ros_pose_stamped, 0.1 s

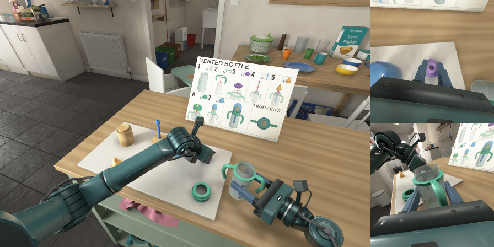R 459 -56 71, 54 83 -9, 84 -55 0, 59. L 559 71 38, 57 -28 -77, -43 -90 1, 25. Base. Head 16 38. Camera 112 23 529, 76 21 -62, 27 -96 0
right_pose: {position: {x: 0.4586, y: -0.0561, z: 0.0710}, orientation: {x: -0.649, y: -0.351, z: -0.593, w: 0.322}}
right_gripper: {position: 0.0590}
left_pose: {position: {x: 0.5586, y: 0.0708, z: 0.0378}, orientation: {x: 0.918, y: -0.206, z: 0.330, w: 0.080}}
left_gripper: {position: 0.0253}
base: {forward: 0.0000, left: 0.0000, turn_left: 0.000}
head: {pan: 0.275, tilt: 0.669}

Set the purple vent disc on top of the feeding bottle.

right_pose: {position: {x: 0.4584, y: -0.0563, z: 0.0674}, orientation: {x: -0.651, y: -0.354, z: -0.590, w: 0.320}}
right_gripper: {position: 0.0465}
left_pose: {position: {x: 0.5549, y: 0.0656, z: 0.0645}, orientation: {x: 0.914, y: -0.222, z: 0.329, w: 0.086}}
left_gripper: {position: 0.0162}
